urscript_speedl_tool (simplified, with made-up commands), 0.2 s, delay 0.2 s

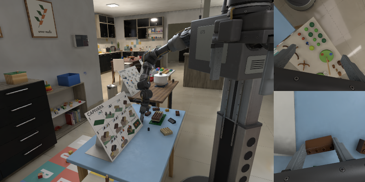R 19 592 1147, -20 98 3, 18 0 98, 62. L 201 82 316, 0 100 0, 27 0 -96, 110. Base. Camera 619, -1 30 95, 100 3 0

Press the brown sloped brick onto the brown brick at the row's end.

right: speedl(in_tool([-0.068, 0.011, -0.155, 0.18, 0.00, -0.91]), a=5)
right: rq_move(133)
left: speedl(in_tool([0.000, 0.000, 0.000, 0.00, 0.00, 0.00]), a=5)
left: rq_move(0)
set_base([0.000, 0.000, 0.00])
